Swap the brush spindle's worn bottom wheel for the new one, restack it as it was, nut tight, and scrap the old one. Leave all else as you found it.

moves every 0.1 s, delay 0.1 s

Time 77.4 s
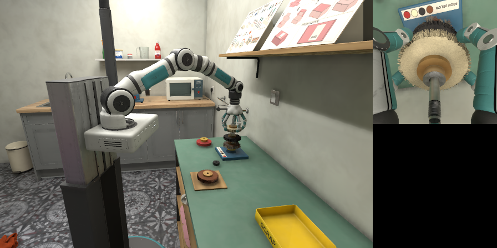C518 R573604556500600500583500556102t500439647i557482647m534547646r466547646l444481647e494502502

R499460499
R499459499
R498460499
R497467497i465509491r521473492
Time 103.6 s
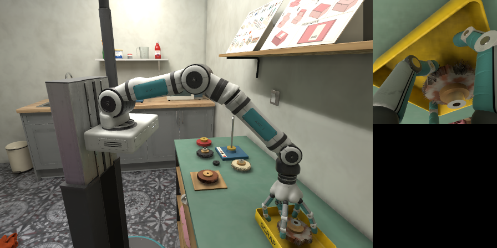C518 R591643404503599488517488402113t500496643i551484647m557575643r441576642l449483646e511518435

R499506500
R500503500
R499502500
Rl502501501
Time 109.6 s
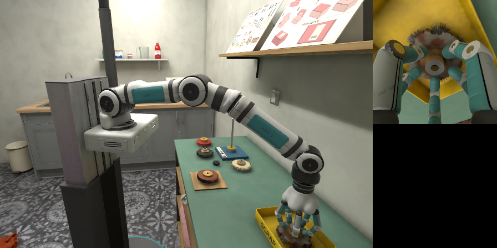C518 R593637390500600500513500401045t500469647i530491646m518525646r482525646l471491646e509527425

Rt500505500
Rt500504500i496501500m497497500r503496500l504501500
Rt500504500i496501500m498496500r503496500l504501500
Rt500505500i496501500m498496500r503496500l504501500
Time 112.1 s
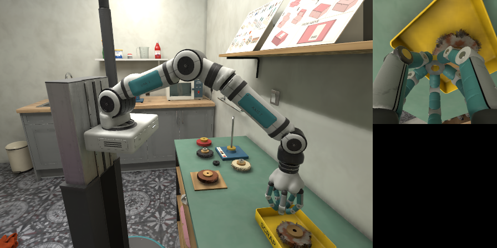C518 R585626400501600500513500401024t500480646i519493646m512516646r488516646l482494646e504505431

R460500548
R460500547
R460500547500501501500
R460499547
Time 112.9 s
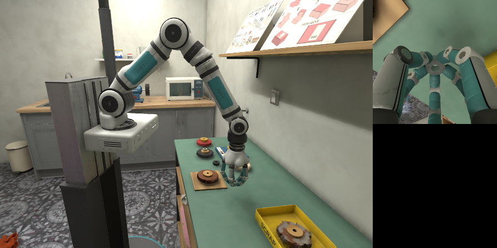C518 R550626443500600499512499401023t500480646i519494646m512516646r488516646l482494646e491480451

R461500546
R461499545
R466499540
R471500533
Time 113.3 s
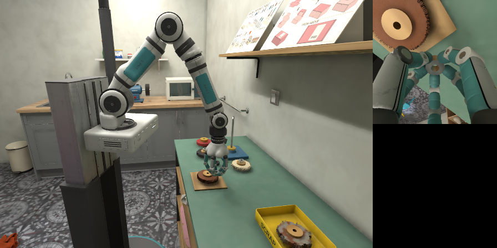C518 R533626463500600499512499401024t500480646i519494646m511516646r488516646l482494646e484474461

R480500522501501501500
R488499513
R495499506
R497499501
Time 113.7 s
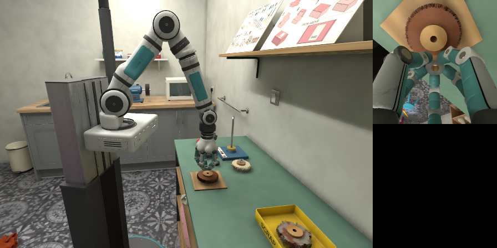C518 R524626474500600499511499401023t500480646i519494646m511516646r488516646l482494646e481472467

hold
hold
hold
hold
Rr511486490l514505492
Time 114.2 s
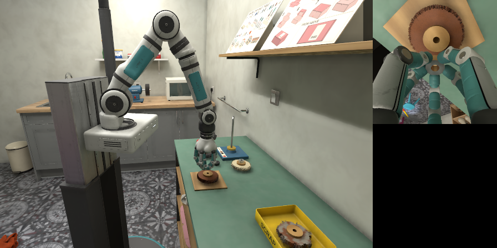C518 R524626474499600500511500401023t500480646i519494646m511516646r488516646l482494646e481472467

R500500499
hold
R499499499
hold
hold
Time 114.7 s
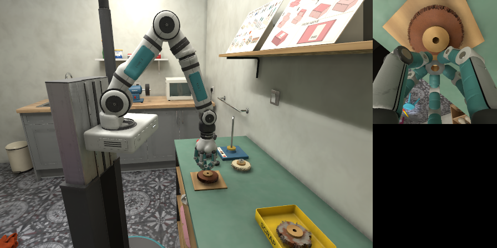C518 R524627474499600500511500401023t500480646i519494646m511516646r488516646l482494646e481472467

R501503503
R503508506
R506514510499500499500
R507517512
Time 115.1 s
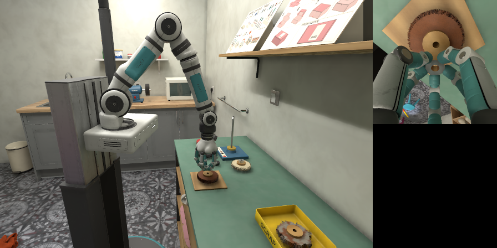C518 R525628475499600500511500401023t500480646i519494646m511516646r488516646l482494646e483473468

R504515509
R502511504
R499506500
hold
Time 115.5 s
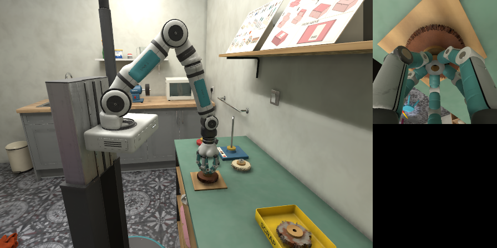C518 R527635479500600499511499401023t500480646i519494646m511516646r488516646l482494646e488478471

R499499499
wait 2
R499499500
R500499501
R500500500m491487492l514503492
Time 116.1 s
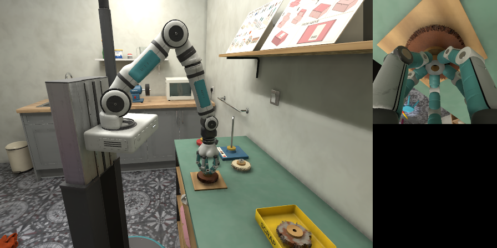C518 R527636479500600499511499401023t500480646i519494646m511516646r488516646l482494646e488479471

R499501499
hold
hold
hold
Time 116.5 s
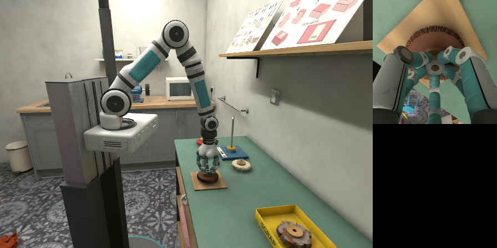C518 R527636479500600499511499401023t500480646i519494646m512516646r488516646l482494646e489479472

R499499500500499500500t500506497i493504496m495494496r506492495l507502496
R499499500500498500500t500500499i499500500m500499500r500499500l501500500
R499499499500498500500t500499500i501500500m501500500r500501500l499500500
Rm501500500
R499500499t500499500i501500500m500501500r500500499
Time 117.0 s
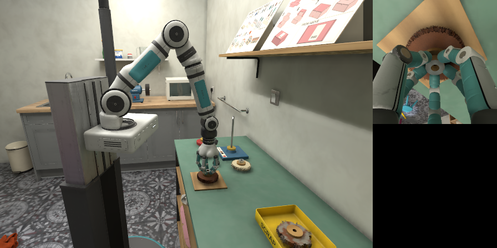C518 R527636480500600499513499401026t500479646i520493646m512517647r487517646l481494647e489479472

Rm500501500r499501500l499499500
Rt500495500i505499500m503504500r497504500l495498500
R499497500t500493500i508498499m504506499r495507500l491497499
R499492499500501500500i506498500m504505500r497505500l493498500
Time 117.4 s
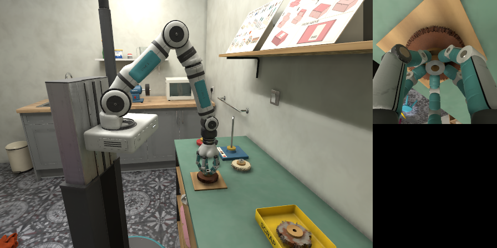C518 R527636480500600499514499401030t500477646i522493646m513518647r486519646l479493646e489479472

R499485500500502500500m502503500
R498477501
R498475507499501499500
R496483518497500499500
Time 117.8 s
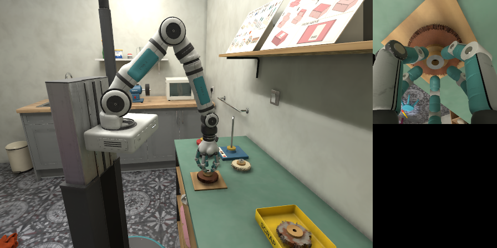C518 R528630480500600499512499401041t500471646i528491646m517523646r483523646l473491646e485475471

R496496526496500500500
R496510529495500500500
R496517525496500499500
R497515517497500499500
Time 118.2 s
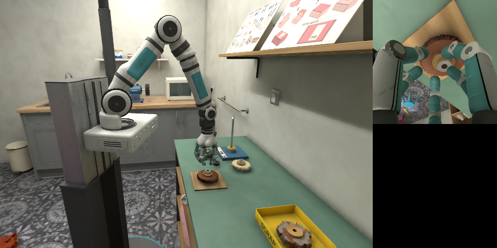C518 R526628490501600493511493401041t500471646i528491646m517523646r483523646l473491646e482475478

R497509508
R498503503
hold
hold
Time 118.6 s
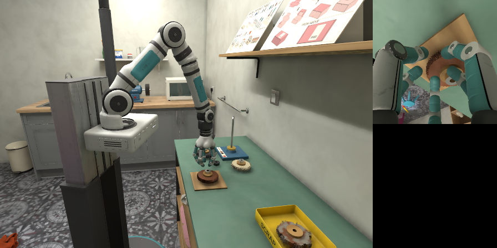C518 R525633495501599490511490401041t500471646i528491646m517523646r483523646l473491646e484478483

Rt500505500i507498500m504506500r495506500l493498500
Rt500508501m505507501r494508501
Rt500509501i507498500m508510503r492510503l493498500
Rt500509501i508497501m508510503r492511503l492497501
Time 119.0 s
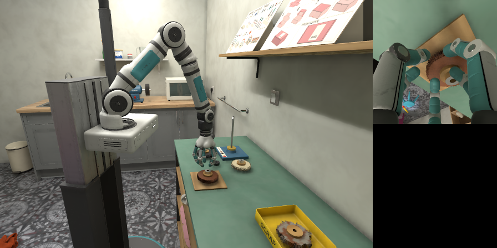C518 R525633495501600490511490401047t500477647i533489646m520528647r479529647l467489646e484478483

Rt500509500i509497500m508511502r492511502l491497500
Rt500510499i509497500m508511501r492511501l491497500
Rt500512497i508497500m508511501r492511501l492497500
Rt500511496i509497500m508511500r492511500l491497500
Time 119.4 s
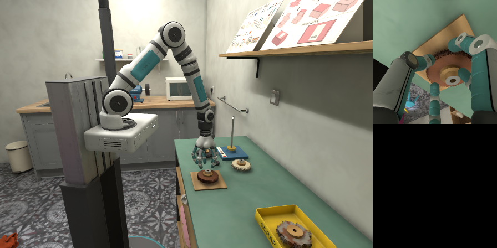C518 R525633495501600490511490401060t500488647i542486647m530541650r469542650l458486647e484478483

Rm508511500r492511500l493498500
Rm508511499r492511499
Rm508511499r492511499
Rm508511498r492511498
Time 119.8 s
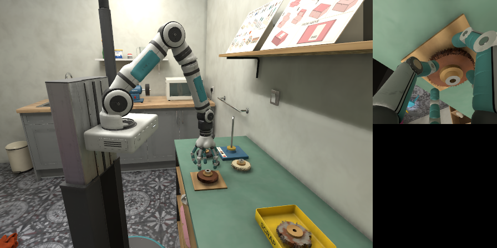C518 R525633495501600490511490401076t500497643i549484647m539554650r460555650l450484647e484478483

R499500499i501500500m508511497r492511497
R499506499m508511496r492511496
R500513499m508511496r492511496
R500521499m508511495r492511495
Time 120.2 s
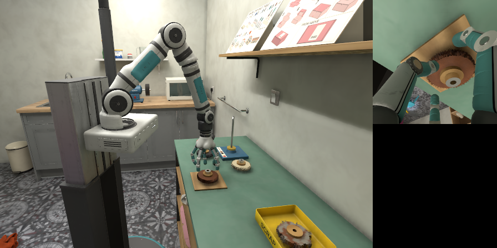C518 R526635495501600490511490401097t500497643i550484647m549567646r450568646l450484647e485479483

R499526499m507511495r492511495
R499522499m507511494r493510494
R499514499m507509495r493510494
R498506499m507510493r494509494
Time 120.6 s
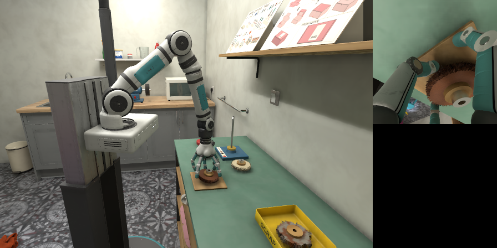C518 R526644494501599490511490401119t500497643i550484647m558580640r441581640l450484647e491486486

R498502499m507509493
Rm505506495r497505496l499499500
Rm502503498r498502498l498499501
R499501499499500500500i499499501m497496505r504494505l497498501
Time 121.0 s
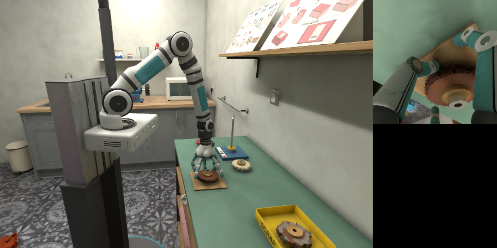C518 R526645495501600491511490401133t500497643i551484646m566590633r436589635l450484646e492487486

Rm493491507r507490507l496498502
Ri500498501m493490507r507490507
Rm492490507r508490506
Rm492490506r508490506l496497501
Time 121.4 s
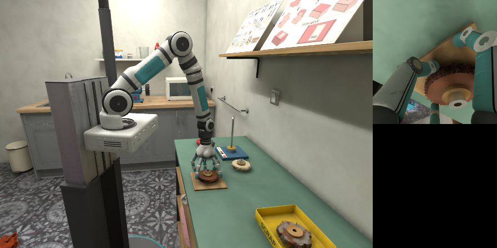C518 R526645495501599490511490401121t500498643i550484647m560583639r441581640l450484647e492487486

Ri501499500m492490505r508490505
Ri502499500m492490505r509490505l495497500
Rt500501500m492492505
hold
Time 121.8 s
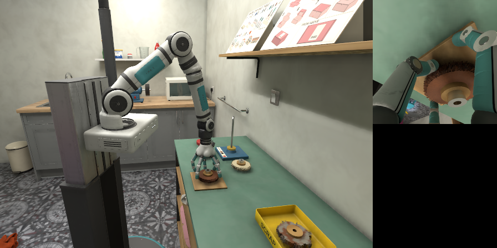C518 R526645494501599489511489401114t500496644i550483647m558577642r443576643l449483647e492487486

hold
R499498499t500504497i500502499l504504499
R499492499i500503500l506506499
R500480502501498500500t500505496i500502499l505504499
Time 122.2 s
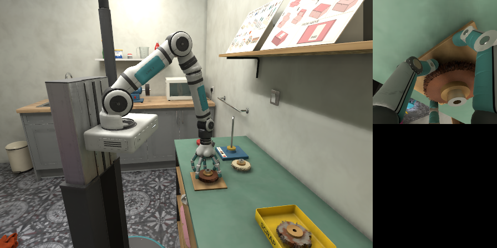C518 R526644494501599489511489401114t500495645i551484646m558576643r443574644l448483647e492487486

R502469506501494500500t500506496i500499500m492495504r508495503l501500500
R508462515500487500500t500508495i500499500l498498500
R513459524500481500500t500508496
R515458530500477500500
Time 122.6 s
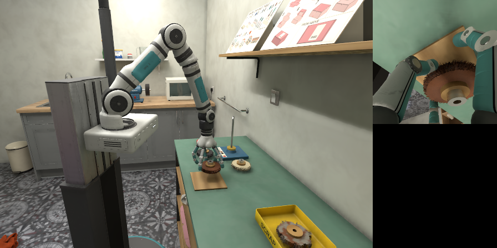C518 R529631499503599490525490404113t500495644i551484646m558576643r443574644l451485646e485480485

R515459531500476500500
R516459531500475500500
R516459531500475500500
R516459530500476499500
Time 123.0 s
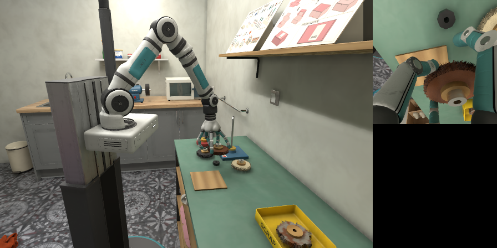C518 R536614513506599492557490419114t500496644i551484646m558577643r443575643l450484646e476473485

R516459530500476499500
R516459530500476500500
R516458531500476500500
R516459530500476500500
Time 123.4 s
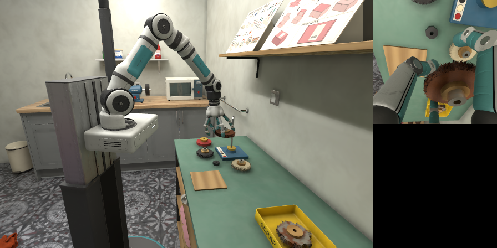C518 R543597526509599494582489444114t500496644i551484646m558577643r443575643l450484646e471470486

R516460531500475500500
R517463533500475500500
R519468536500475499500
R519475536500476499500
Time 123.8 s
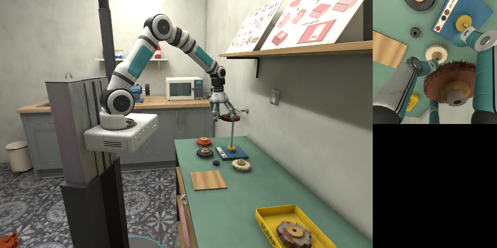C518 R550581540510599498597489477114t500496644i551484646m558577643r443575643l450484646e470471488

R517483533500479500500
R513495525500485500500
R508505516500490499500
R503508507501495499500
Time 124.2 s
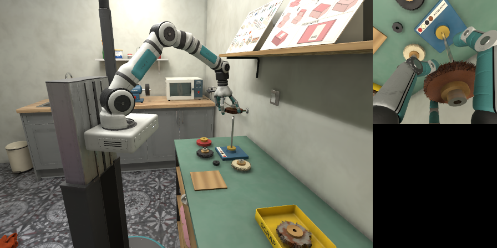C518 R557577554510599500599490504114t500496644i551484646m558577643r443575643l450484646e475476494

R500507501
R499503498
hold
R499499499
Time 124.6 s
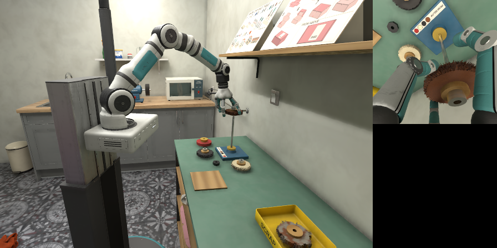C518 R558579555511599501599489507114t500496644i551484646m558577643r443575643l450484646e476478495

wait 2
R499501499500500499500
R499504499501500498500
R499505499
R499503499
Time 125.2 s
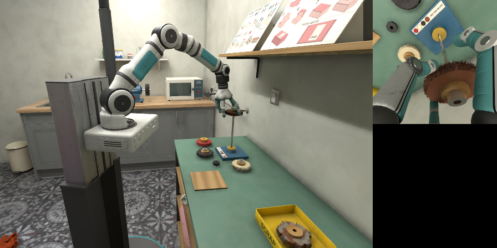C518 R558581555512599502599488507114t500496644i551484646m558577643r443575643l450484646e476478496

R499503499
R498504499
R498505499
R499506499
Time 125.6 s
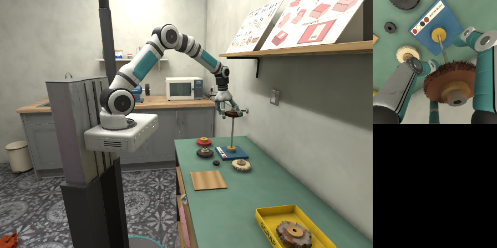C518 R558583555512599502599488507114t500496644i551484646m558577643r443575643l450484646e477479496

R499505499
R499504499
R498502499
R498501499
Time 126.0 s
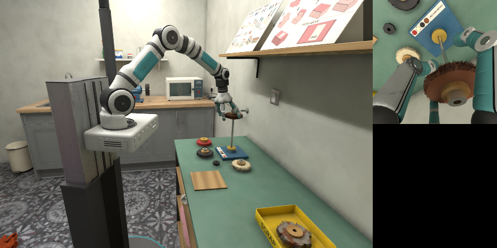C518 R558586555512599502599488507114t500496644i551484646m558577643r443575643l450484646e478480496

R499501499
R499501499
R499500499
hold
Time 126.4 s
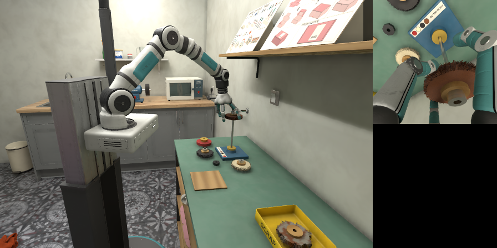C518 R558587555512599502599488507114t500496644i551484646m558577643r443575643l450484646e478480497

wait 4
R498498499
hold
hold
hold
R499503499
R499508499
R499510499
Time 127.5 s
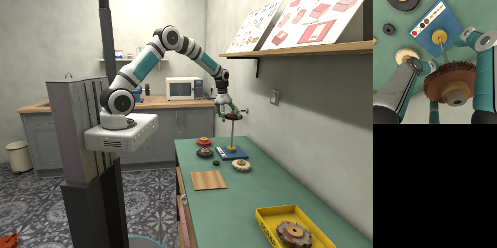C518 R558587555512599502599488507114t500496644i551484646m558577643r443575643l450484646e478480497

R499509499
R499510499
R498512499
R498520499
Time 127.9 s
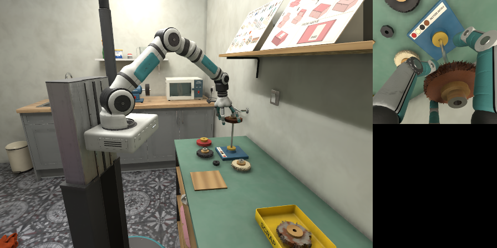C518 R558592555512599502599488507114t500496644i551484646m558577643r443575643l450484646e479482498

R499529499
R499536499
R499537499
R499537499
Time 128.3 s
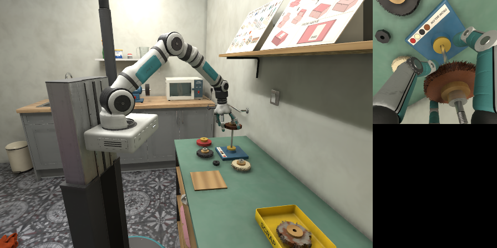C518 R558604555512599502599488507114t500496644i551484646m558577643r443575643l450484646e483487500

R499536499
R499537499
R498536499
R498532499
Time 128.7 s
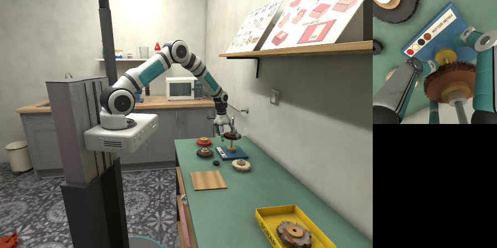C518 R558621555512599502599488507114t500496644i551484646m558577643r443575643l450484646e488495504

R499526499
R499518499
R499509499
R499502500
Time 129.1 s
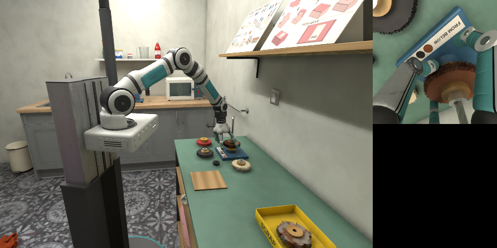C518 R558633555512599502599488507114t500496644i551484646m558577643r443575643l450484646e491502507

hold
hold
hold
Rt500492500m506508494r494509494
Rm507510493r493510493
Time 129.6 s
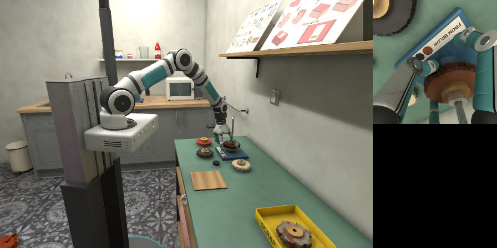C518 R558634555512599502599488507114t500496644i551484646m559577643r443575643l450484646e491503507

Rm507510493r493510493
Rt500493502m506509492r493510492
Rt500496502m502505496r496507495
Rt500498502m500502498r499504498
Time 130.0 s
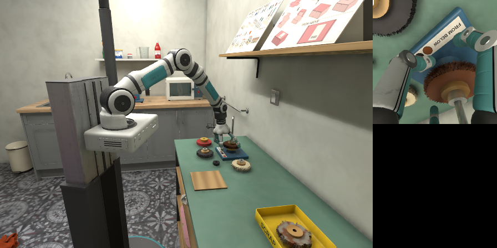C518 R558634555512599502599487507139t500487645i551484646m566588634r435587635l450484646e491502507

hold
Rm499500501r501500501
R499499499l500499501
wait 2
R498494499
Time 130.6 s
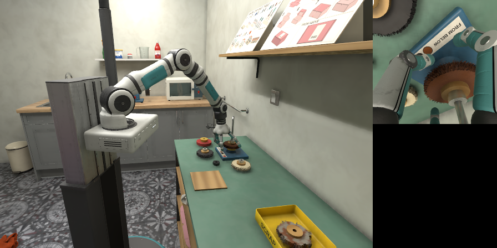C518 R558634555512599502599487507142t500486647i551484646m566590634r435590634l449483647e491502507

R495488499
R488480498
R479476498
R467475497
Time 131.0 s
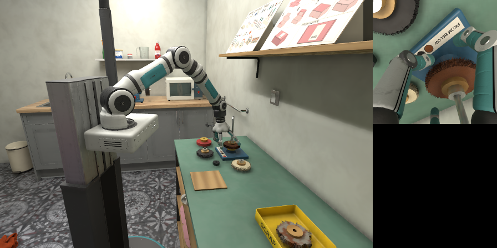C518 R556630554512599502599487507142t500486647i551484646m566590634r435590634l449483647e489498506

R457478496
R450485495499501501500
R446495494
R447511494
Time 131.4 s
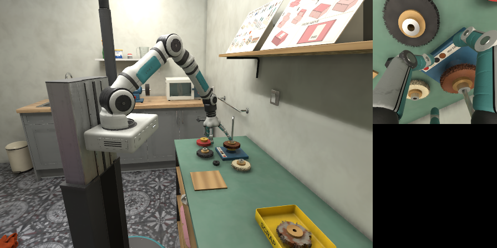C518 R540621553513599502599487506142t500486647i551484646m565590634r435590634l449483647e479486504

R452523494500501501500
R460527495
R468525496500501501500
R478518496
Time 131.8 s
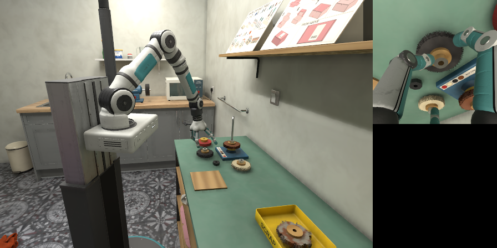C518 R520629551512599501599488505142t500486647i551484646m565590634r435590634l449483647e473483507

R487510497
R494504498
R497501499
hold
